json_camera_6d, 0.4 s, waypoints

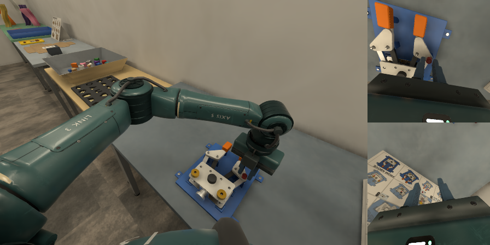R 425 117 304, 0 77 64, -10 -64 76, 44. L 188 151 453, 0 77 64, 73 44 -52, 19. Base. Head 15 40. Camera 484, 0 -76 -65
{"right": {"position": [0.425, 0.117, 0.304], "rotation": [-0.995, 0.062, -0.072, -0.095, -0.639, 0.763], "gripper": 0.044}, "left": {"position": [0.188, 0.151, 0.453], "rotation": [0.681, -0.470, 0.562, 0.733, 0.439, -0.520], "gripper": 0.019}, "base": [0.000, 0.000, 0.000], "head": [0.255, 0.701]}

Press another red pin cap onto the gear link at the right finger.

{"right": {"position": [0.425, 0.118, 0.304], "rotation": [-0.995, 0.062, -0.072, -0.095, -0.639, 0.763], "gripper": 0.044}, "left": {"position": [0.188, 0.119, 0.426], "rotation": [0.681, -0.469, 0.563, 0.733, 0.440, -0.519], "gripper": 0.019}, "base": [0.000, 0.000, 0.000], "head": [0.254, 0.701]}
